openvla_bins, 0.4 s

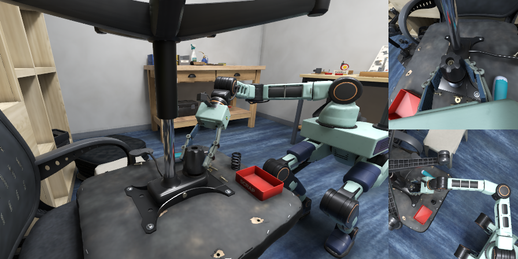R 4 85 554, -38 85 -36, -86 -18 48, 66. Base. Camera 886, 0 -94 -33

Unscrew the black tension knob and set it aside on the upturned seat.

126 128 128 128 51 101 105 128 128 128
